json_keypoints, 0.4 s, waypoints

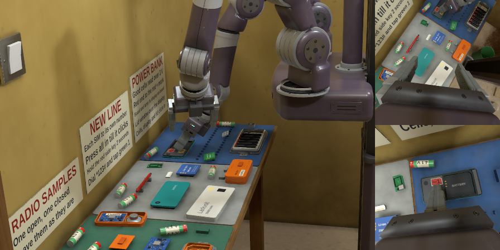R 455 -65 24, 57 -3 -82, -5 -100 1, 0. L 335 239 210, 19 -50 -84, -94 -34 -1, 94. Base. Camera -24 1703 729, 23 -92 -33, -97 -23 -6
{"right": {"points": [386.5, -61.4, 123.0, 455.3, -55.1, 24.4, 454.4, -75.1, 24.6]}, "left": {"points": [311.9, 300.0, 311.4, 280.9, 220.0, 209.9, 388.2, 258.7, 210.7]}, "base": [0.0, 0.0, 0.000]}

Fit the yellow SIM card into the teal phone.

{"right": {"points": [387.1, -64.5, 141.8, 454.5, -37.5, 41.6, 452.8, -97.5, 42.3]}, "left": {"points": [331.6, 266.0, 275.9, 306.3, 191.2, 174.9, 393.1, 214.8, 175.8]}, "base": [-0.1, 0.0, 0.000]}
